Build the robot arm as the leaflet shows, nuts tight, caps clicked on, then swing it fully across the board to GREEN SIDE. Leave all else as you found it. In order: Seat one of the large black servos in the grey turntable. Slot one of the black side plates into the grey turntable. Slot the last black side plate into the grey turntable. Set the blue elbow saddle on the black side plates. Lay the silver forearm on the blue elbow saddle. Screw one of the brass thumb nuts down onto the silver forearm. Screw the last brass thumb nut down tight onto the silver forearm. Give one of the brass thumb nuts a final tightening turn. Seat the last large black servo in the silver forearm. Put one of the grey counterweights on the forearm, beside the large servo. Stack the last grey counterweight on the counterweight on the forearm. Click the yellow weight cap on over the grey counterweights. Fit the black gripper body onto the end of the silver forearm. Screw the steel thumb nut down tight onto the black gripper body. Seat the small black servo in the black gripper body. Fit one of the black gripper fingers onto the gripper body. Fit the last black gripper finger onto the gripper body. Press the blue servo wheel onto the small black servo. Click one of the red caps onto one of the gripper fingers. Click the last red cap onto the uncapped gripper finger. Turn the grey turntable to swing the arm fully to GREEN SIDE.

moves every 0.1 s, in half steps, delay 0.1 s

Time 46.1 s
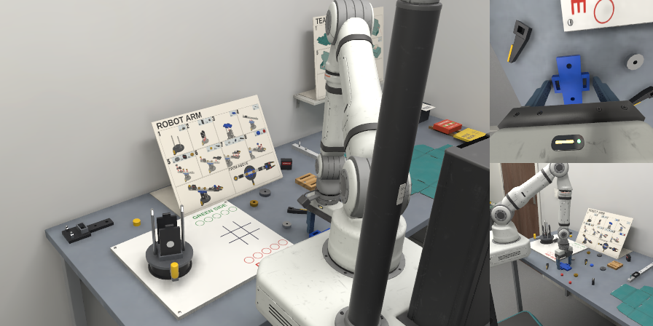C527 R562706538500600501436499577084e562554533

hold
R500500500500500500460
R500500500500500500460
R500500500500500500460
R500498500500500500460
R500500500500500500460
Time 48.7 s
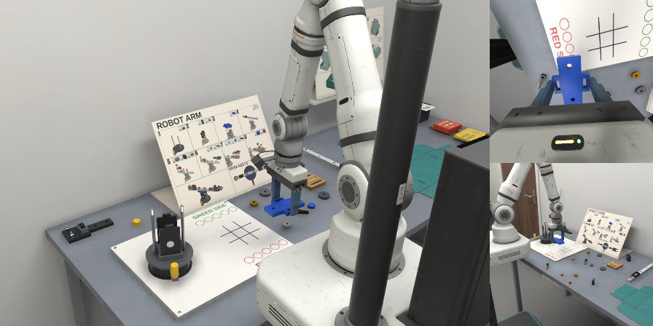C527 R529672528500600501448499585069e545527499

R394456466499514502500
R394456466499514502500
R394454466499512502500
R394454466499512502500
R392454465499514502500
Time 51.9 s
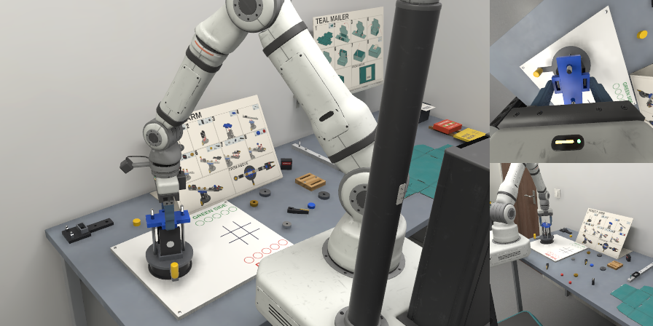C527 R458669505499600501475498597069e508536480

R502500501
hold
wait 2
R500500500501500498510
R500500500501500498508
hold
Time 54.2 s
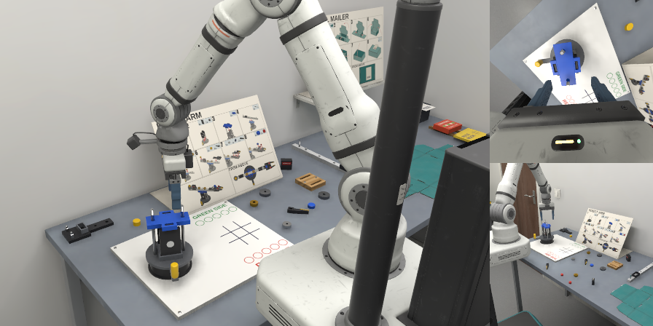C527 R464655510499600501480498598077e518529478

R584492581500520500500
R587494580500520500500
R587496580501522498500
R586496582501524498500
R587498580500524500500
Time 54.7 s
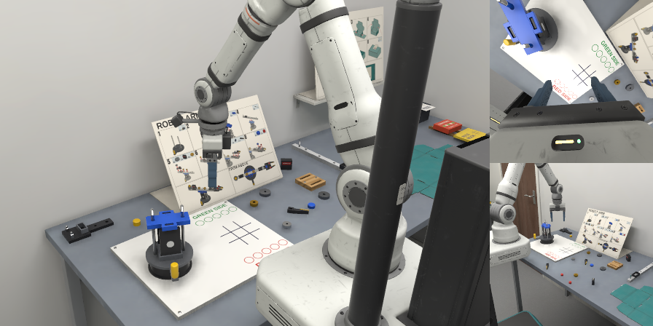C527 R487653532499600501499499600077e531526485

R587498580500524500500
R586498582500524500500
R584498581501522498500
R584496581501522498500
R586498582501522498500
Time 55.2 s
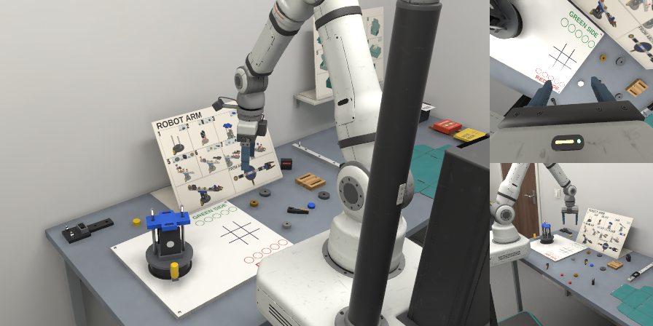C527 R510652553499600501520499598077e541526494

R586504582500520500500
R576524572500516500500
R556550555501514498500
R534564532501510498500
R514558515501506498500
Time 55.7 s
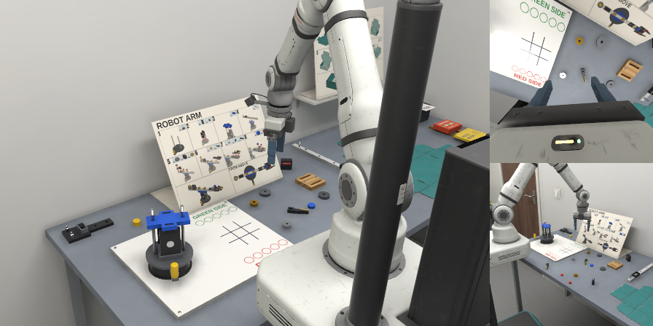C527 R529658571499600501536500593077e548532507

R505536503
R500514500
hold
hold
B500500495
B500500483
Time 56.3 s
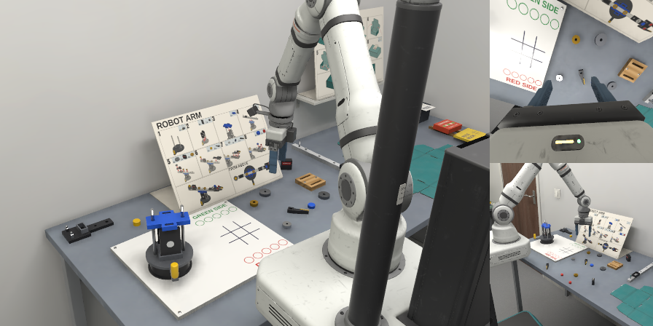C527 R530665572500600501537499593077e547536513

B500500467
R503502499 B500500460
B500499465
B503498476
B510498486
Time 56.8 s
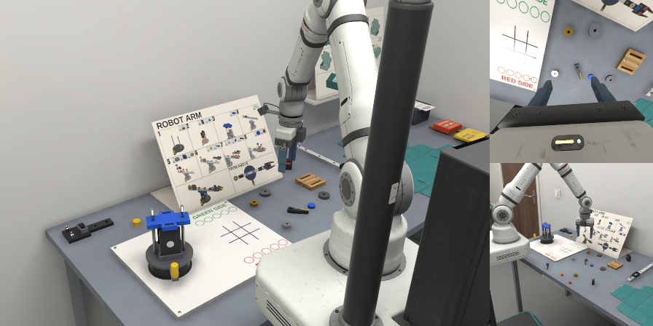C527 R539665574500600501543499590077e552536514

R497500501 B519497490
B527498494
B534498498
B540498501
B543498503
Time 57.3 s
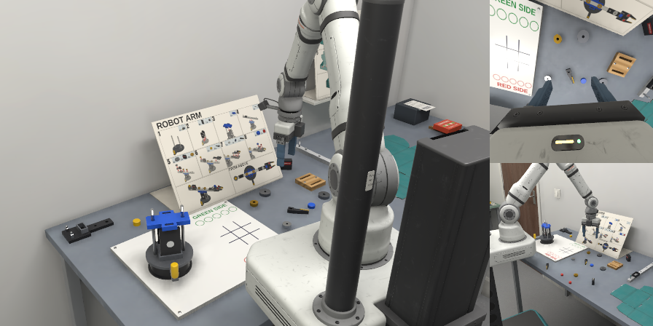C527 R537665584500600501546499589077e548536525

B543498505
B540498506
B535498506
B528499506
B519499507
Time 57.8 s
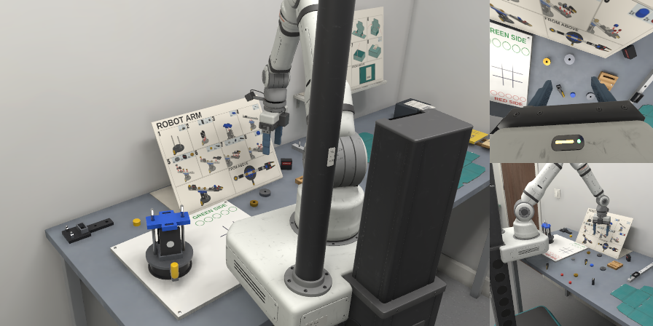C527 R527665603500600501546499589077e538536543

B509499507
hold
hold
hold
hold
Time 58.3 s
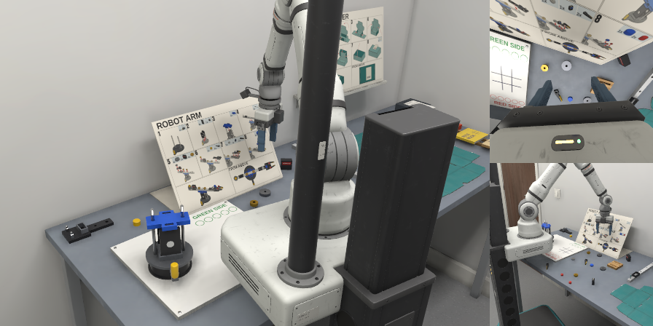C527 R525665608500600501546499589077e536536548

R503476502500502500500 B500500500
R513456510
R538464534500506500500
R564492557500510500500
R579522574500514500500
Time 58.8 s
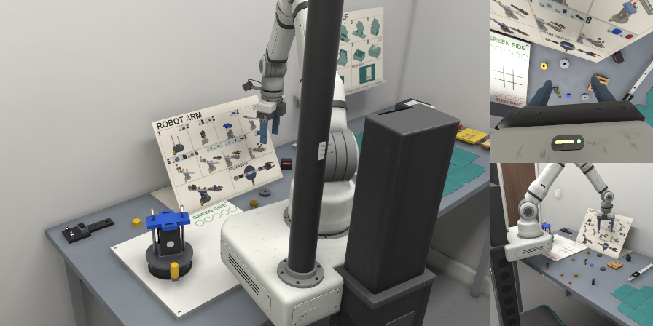C527 R528659611500600501548499588077e538534546

R585538577500514500500
R585546577500516500500
R585548577500518500500
R587550576500518500500
R587548576502518501500
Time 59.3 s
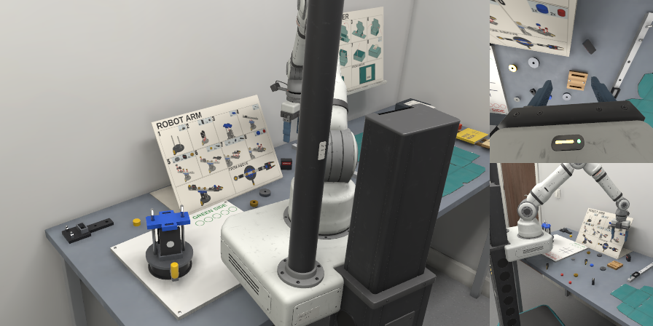C527 R550668630499600500560500580077e549547561

R586548578503518499500
R585548577501518498500
R584550578500516500500
R583552576500514500500
R569562563503512499500
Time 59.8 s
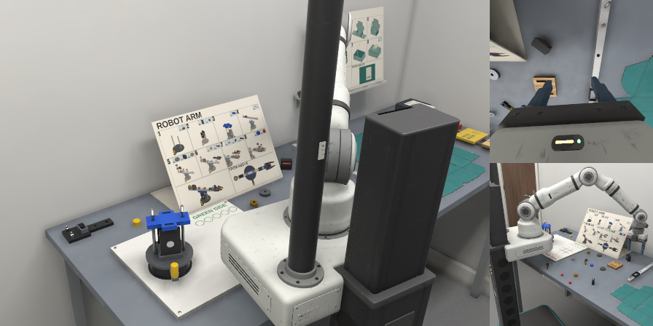C527 R573681650499600500572501570077e562570575

R549568543503510499500
R525560524
R508546510501502498500
R501524503
hold
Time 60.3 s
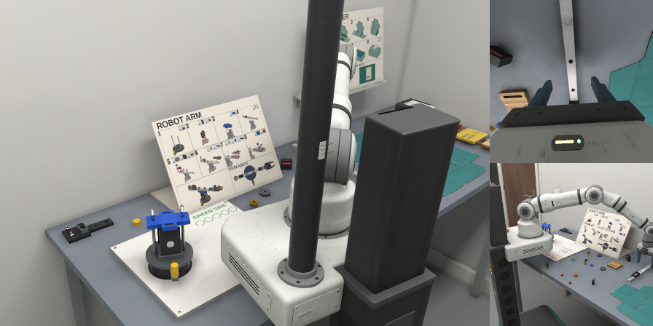C527 R585696660499600500576501564077e568591581

R500500500
hold
hold
hold
R503518499500502500460
R503536499500502500460
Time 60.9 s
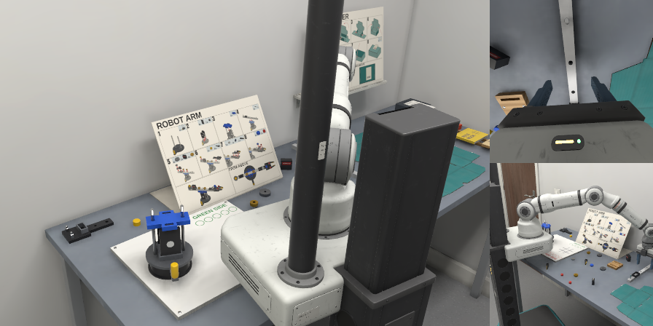C527 R585698661499600501577500564077e568592582

R503542499500500500460
R500534500500500500460
R500518500500500500467
hold
hold
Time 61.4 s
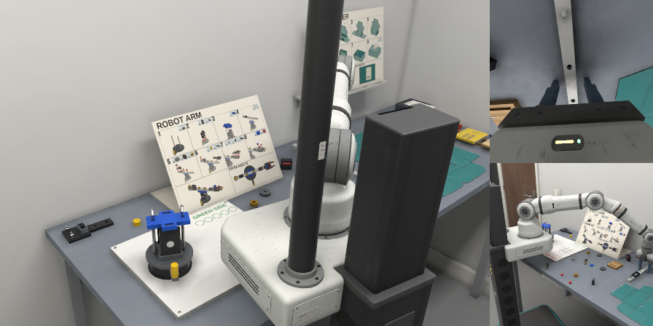C527 R585706660499600500577500564044e568598583

hold
hold
hold
R501500498500500500466
hold
R500500500
